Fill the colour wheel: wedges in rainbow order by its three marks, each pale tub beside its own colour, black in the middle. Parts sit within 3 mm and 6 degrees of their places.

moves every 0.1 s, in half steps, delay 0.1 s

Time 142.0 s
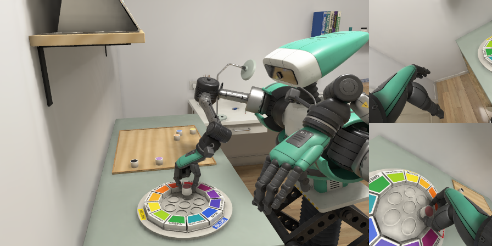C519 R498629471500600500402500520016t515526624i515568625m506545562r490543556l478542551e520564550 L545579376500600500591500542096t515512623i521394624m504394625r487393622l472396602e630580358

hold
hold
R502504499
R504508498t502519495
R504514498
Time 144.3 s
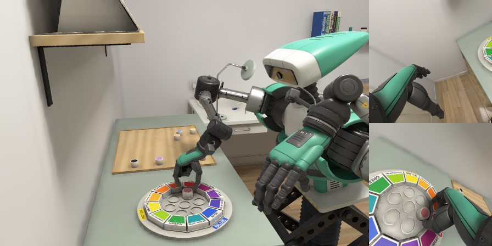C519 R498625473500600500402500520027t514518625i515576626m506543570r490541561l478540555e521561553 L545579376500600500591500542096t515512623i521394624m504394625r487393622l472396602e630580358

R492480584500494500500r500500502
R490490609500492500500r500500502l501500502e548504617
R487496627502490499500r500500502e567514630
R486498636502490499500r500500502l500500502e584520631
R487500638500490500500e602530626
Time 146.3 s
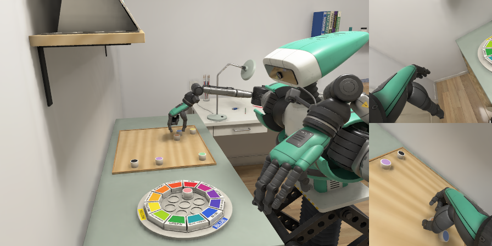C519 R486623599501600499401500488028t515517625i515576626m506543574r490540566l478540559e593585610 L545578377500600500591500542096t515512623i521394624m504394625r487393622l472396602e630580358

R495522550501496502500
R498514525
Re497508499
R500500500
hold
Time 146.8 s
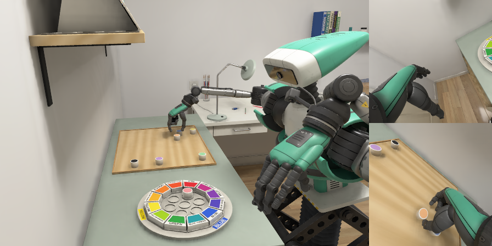C519 R486627608500600500401500485028t515517625i515576626m506543574r490540566l478540559e592586609 L545579377500600500591500542096t515512623i521394624m504394625r487393622l472396602e630580358

hold
R499510498
R501522497
R501530497
R500530500
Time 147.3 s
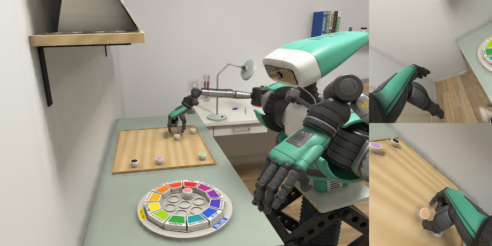C519 R485630608500600500401500486028t515517625i515576626m506543574r490540566l478540559e593586609 L545578377500600500591500542096t515512623i521394624m504394625r487393622l472396602e630580358

R500524500
R500518500
hold
hold
hold
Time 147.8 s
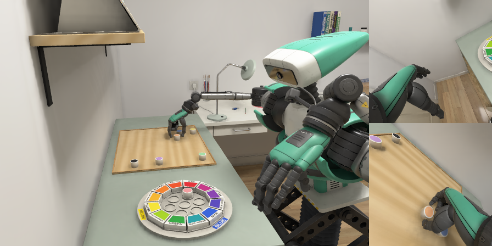C519 R485634608500600500401500486028t515517625i515576626m506543574r490540566l478540559e593586609 L545578377500600500591500542096t515512623i521394624m504394625r487393622l472396602e630580358

Rt500506500i500494500
hold
Ri500494500
Rt500505500i500494500
Rt500505500i500494500
Rt501503499i501496499
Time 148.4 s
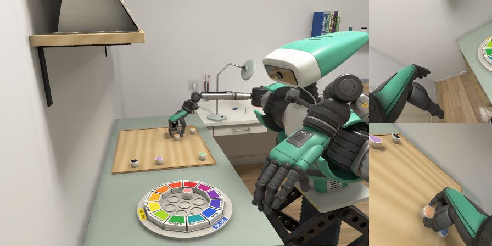C519 R485634608500600500401500486018t515523625i515569626m507543574r490540566l478540559e593586609 L545578377500600500591500542096t515512623i521394624m504394625r487393622l472396602e630580358

Rt501510498i502489497m500500498r500500498l501500499
Rt502518495i503482494m500500497r500500497l501500497
R500490500t502521494i503480494m500500497
R500474500t502521494m500500497r500500497l501500498
R501460491t501518495i501483495m500500497r500500497l500500498
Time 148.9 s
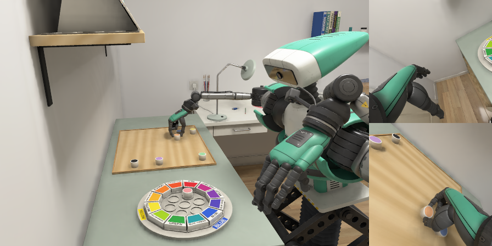C519 R485632608500600500401500486016t515525624i516567625m507543570r490540563l479540556e593586609 L545578377500600500591500542096t515512623i521394624m504394625r487393622l472396602e630580358

R501454478500498500500t501511497i501489497m500500497l500500498
R501452456500494500500t501509498i501491498m500500497r500500497l500500498
R500454435500490500500m500500497l500501498
R501464410499486498500m500500497r500500497l500501498e487500499
R500480389499484498500m500500497l500501498
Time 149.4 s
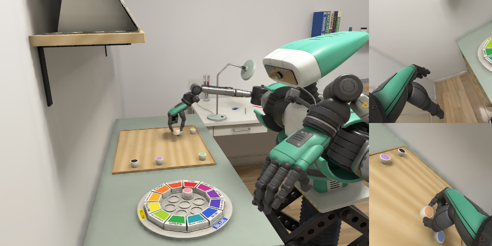C519 R486621595500600500402500480017t515524624i515568625m507543565r491540559l479541553e592585610 L545578377500600500591500542096t515512623i521394624m504394625r487393622l472396602e630580358

R499492376500482500500
R502500373500482500500m500501499r499501499l500501499
R501500371500482500500m500502499l500501499
R500500372500482500500t501511498i501489498r500501499
R500500372500482500500t501510498i501490498r500501499
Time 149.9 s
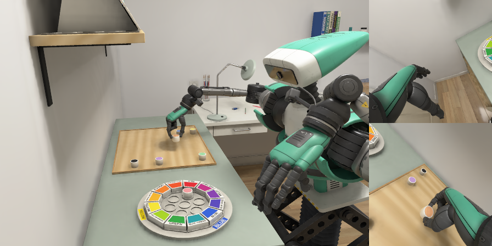C519 R486621564500600501406500465018t515524624i515568626m507545563r490541557l478542551e583581609 L545578377500600500591500542096t515512623i521394624m504394625r487393622l472396602e630580358

R501500371498482501500r500502499
R501498371497480499500
R502498373499480498500i502489497
R500498372500482500500i501490497e417466474
R501500371498482501500e416464466
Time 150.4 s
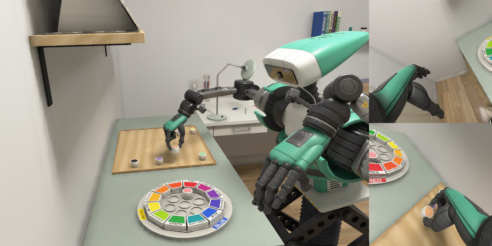C519 R486621531501600501413501450018t515524624i515568625m507545563r490543556l478542551e565574605 L545578377500600500591500542096t515512623i521394624m504394625r487393622l472396602e630580358

R500498372498482501500i501490498e413462454
R502500373500482500500t501513497i502487497e412468446
R500498372500482500500t501515496i503485496e411468434
R502500373498482501500t501517496i503483495e416474425
R501498371498482501500t501518495i503481494e423474422
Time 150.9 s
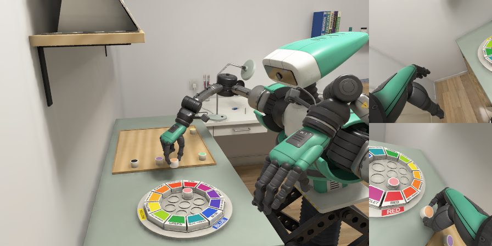C519 R486621499501600501423501437017t515524624i515568625m507545563r490543556l478542551e542566590 L545579377500600500591500542096t515512623i521394624m504394625r487393622l472396602e629581358

R502498373498482501500t501520495i502480494e428476413
R502502382498484501500i503480494
R502512399498486501500
R499516422498488501500
R498520444499492503500
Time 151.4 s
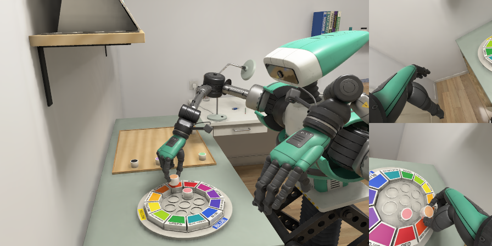C519 R486623471501600500432501427017t515525624i516567625m507545563r490543556l478542551e527563570 L545579376500600500591500542096t515512623i521394624m504394625r487393622l472396602e630580358

R499526468
R501532487498498501500t501514497i501486496
R499528498t501509498i500491498e496508495
R499516503
hold
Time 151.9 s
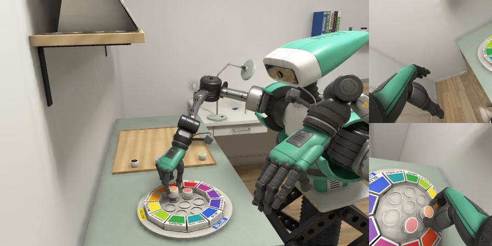C519 R486629467500600500433500425018t515524624i515568625m507545563r490543556l478542551e525565566 L545579377500600500591500542096t515512623i521394624m504394625r487393622l472396602e630580358

hold
hold
R503504501
R503510501
R501514502
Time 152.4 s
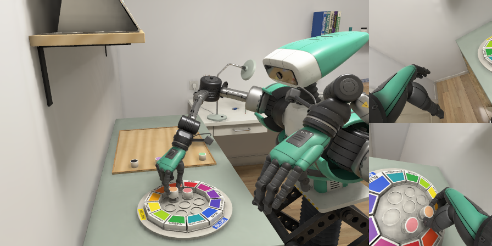C519 R486630467500600500433500425018t515524624i515568625m507545563r490543556l478542551e525565566 L545578377500600500591500542096t515512623i521394624m504394625r487393622l472396602e630580358

R500514500
R500512500
R500512500
hold
hold
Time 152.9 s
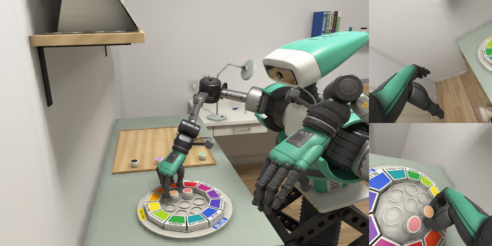C519 R486633467500600500433500425018t515524624i515568625m507545563r490543556l478542551e524567566 L545578377500600500591500542096t515512623i521394624m504394625r487393622l472396602e630580358

Rt501510498i502489497
Rt501509498i502490498
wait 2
R502502499t501507499i501493499
R502504499t500502500i500497500
Rt500499500i500501500
R500500500t500499500
R500494500t500498500i500502500
R500484500t500498500i500502500
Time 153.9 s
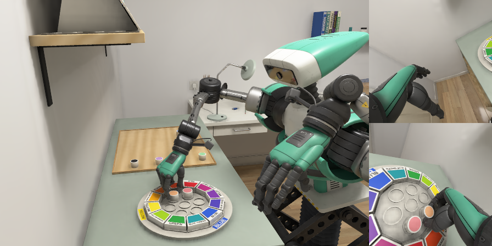C519 R486633467500600500433500425020t515522624i515570626m507545563r490543556l478542551e524567566 L545579377500600500591500542096t515512623i521394624m504394625r487393622l472396602e630580358

R500470500t500495500i500506500m500499502r500499501l500499501
R501460502t500496500m500499505r500497503l500500503
R500454515m500500506r500498506l500499504
R501456532m500500506r500499504l501497504e518480527
R500468556m500500505r500500503l501498505e529484548
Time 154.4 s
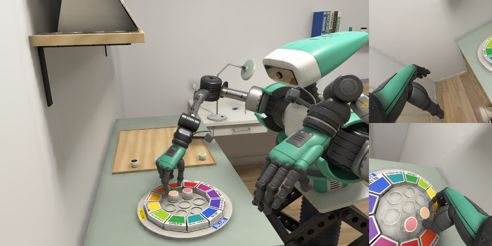C519 R486625469500600500433500425028t515518624i515576626m507545568r490540561l478541554e527564569 L545579376500600500591500542096t515512623i521394624m504394625r487393622l472396602e630580358

R501482580m500499505r500500502
R501494604r500500502l500500502
R502498621r500500502l500500502
R501500630502500499500r500500502
R502500632r500500502e586522583
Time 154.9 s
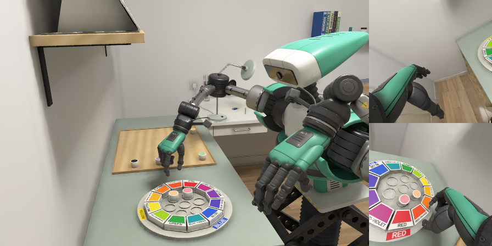C519 R487621492500600499433499425027t515517624i515576626m507544574r490540564l479539559e541567590 L545579377500600500591500542096t515512623i521394624m504394625r487393622l472396602e630580358

R501500630
R501498630
R502500632
R500500633
R499500631
